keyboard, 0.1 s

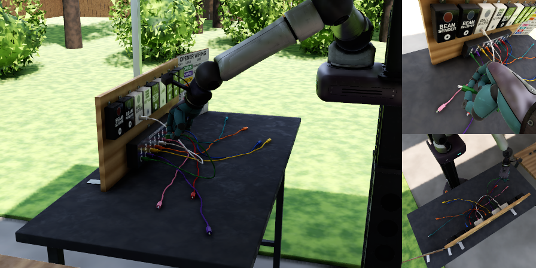R -86 458 1367, -28 95 -17, -33 8 94, 1, tips 18 35 106, 19 56 107, 7 45 62, -10 43 56, -22 42 50. Base. Camera 645, 0 31 95, 100 0 0

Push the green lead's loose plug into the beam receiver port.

> a7 f1 w16 e4 x1 thumb 0 -1 0 index 0 1 0
